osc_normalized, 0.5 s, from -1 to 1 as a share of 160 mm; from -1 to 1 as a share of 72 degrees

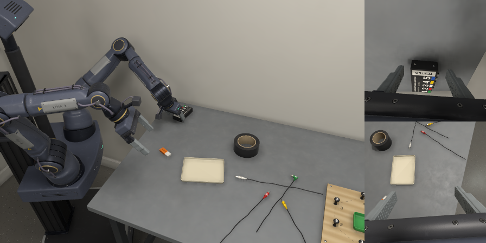R 463 -295 308, 57 -4 -82, -7 -100 0, 110. L 555 179 39, 27 37 -89, -80 60 0, 79. Base. Camera 588 -1107 1030, 0 78 -63, 100 -4 -5

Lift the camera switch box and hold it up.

[0.000, 0.000, 0.000, 0.000, 0.000, 0.000, -1.00, 0.044, 0.047, -0.119, -0.003, -0.002, 0.000, -0.44, 0.000, 0.000, 0.000]
